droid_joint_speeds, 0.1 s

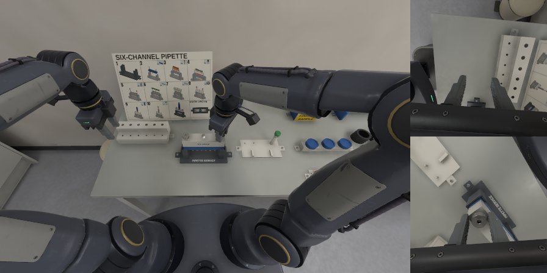R joints -34 16 -7 108 -17 67 -17, 371 -99 934, -1 0 -100, -78 62 1, 33. L joints 33 8 40 100 -25 78 -81, 396 265 977, 0 0 -100, 100 -9 0, 42. Torso joints 406. Base. Head -6 55. Camera 43 -6 1408, 56 -6 -82, -10 -100 0

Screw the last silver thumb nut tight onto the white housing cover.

[0.27, -0.01, 0.32, 0.02, -0.12, -0.01, -1.99, 0.70, 0.00, 0.00, 0.00, 0.00, 0.00, 0.00, 0.00, 0.61, 0.001, 0.000, 0.000, 0.00, 0.00, 0.00]
